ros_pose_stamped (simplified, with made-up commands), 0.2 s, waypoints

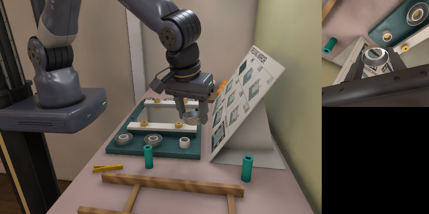R 535 -135 136, 12 24 -96, -91 42 -1, 53. Base. Camera 558 -658 375, -19 91 -37, 98 18 -5
pose: {position: {x: 0.5347, y: -0.1354, z: 0.1359}, orientation: {x: -0.532, y: 0.836, z: 0.070, w: 0.117}}
gripper: {position: 0.0529}
base: {forward: 0.0000, left: 0.0000, turn_left: 0.000}

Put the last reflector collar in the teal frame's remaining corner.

pose: {position: {x: 0.5167, y: -0.1115, z: 0.1254}, orientation: {x: -0.553, y: 0.822, z: 0.077, w: 0.112}}
gripper: {position: 0.0509}
